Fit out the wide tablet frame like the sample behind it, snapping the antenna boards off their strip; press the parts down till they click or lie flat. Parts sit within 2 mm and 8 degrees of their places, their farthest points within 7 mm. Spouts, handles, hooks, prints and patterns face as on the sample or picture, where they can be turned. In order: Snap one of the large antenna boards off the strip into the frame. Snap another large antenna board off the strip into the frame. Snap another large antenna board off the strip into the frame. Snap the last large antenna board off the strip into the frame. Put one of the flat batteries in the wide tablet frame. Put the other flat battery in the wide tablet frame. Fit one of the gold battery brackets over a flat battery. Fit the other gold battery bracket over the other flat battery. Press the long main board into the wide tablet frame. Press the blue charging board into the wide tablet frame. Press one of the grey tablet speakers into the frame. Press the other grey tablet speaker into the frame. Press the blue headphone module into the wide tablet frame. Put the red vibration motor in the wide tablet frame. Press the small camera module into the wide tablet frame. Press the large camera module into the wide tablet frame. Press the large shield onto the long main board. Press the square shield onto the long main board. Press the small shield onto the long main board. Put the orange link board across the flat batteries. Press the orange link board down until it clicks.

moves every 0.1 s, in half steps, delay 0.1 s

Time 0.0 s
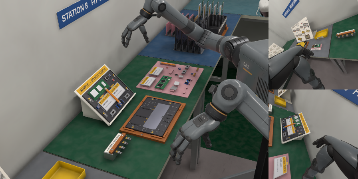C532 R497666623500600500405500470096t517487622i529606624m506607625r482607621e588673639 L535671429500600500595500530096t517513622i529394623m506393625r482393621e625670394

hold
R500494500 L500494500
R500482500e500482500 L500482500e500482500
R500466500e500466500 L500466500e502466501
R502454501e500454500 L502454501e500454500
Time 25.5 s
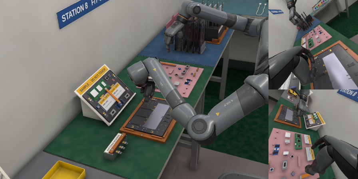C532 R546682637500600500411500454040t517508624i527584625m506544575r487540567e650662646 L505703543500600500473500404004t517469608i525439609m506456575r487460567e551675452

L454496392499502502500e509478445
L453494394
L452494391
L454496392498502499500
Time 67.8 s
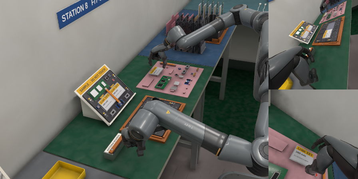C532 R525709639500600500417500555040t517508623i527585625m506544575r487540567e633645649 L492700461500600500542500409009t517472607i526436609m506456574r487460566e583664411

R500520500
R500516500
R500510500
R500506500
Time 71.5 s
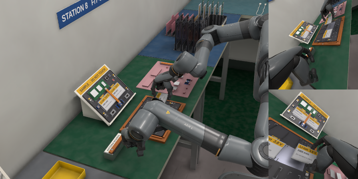C532 R524704550501600500417500556033t516512624i526579625m506545564r487542557e590661616 L492700461500600500542500409009t517472607i526436609m506456574r487460566e583664411

R501528478
R500518496
hold
hold
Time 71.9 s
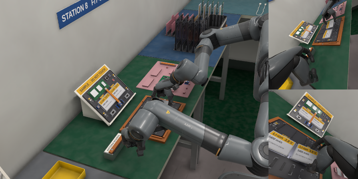C532 R524708547500600500417500556033t516512624i526579625m506545564r487542557e589662613 L492700461500600500542500409009t517472607i526436609m506456574r487460566e583664411

hold
R500504500499500502500
R498508499
R498510499497502501500t503511499r500501500
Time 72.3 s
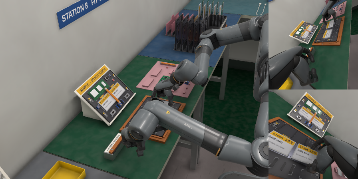C532 R524709547500600500417500556033t516512624i526579625m506545564r487542557e589663613 L492700461500600500542500409009t517472607i526436609m506456574r487460566e583664411

R500508500497502503500
R502506501497502503500
R502504501
R500502500
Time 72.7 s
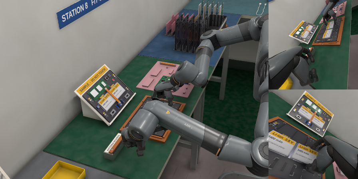C532 R524711547498600497418500557033t517512624i526579625m506545564r486543557e590664614 L492700461500600500542500409009t517472607i526436609m506456574r487460566e583664411

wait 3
Rt501505500i500494500
Rt500499500i500499500
Ri500501500
Rt500499500i500502500
Rt500498500i500502500
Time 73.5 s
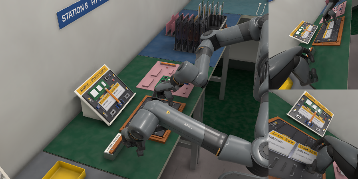C532 R524711547498600497418500557035t517511624i527580625m506545564r486543557e590664614 L492700461500600500542500409009t517472607i526436609m506456574r487460566e583664411

Ri500502500
Rt500497500
hold
R502490501
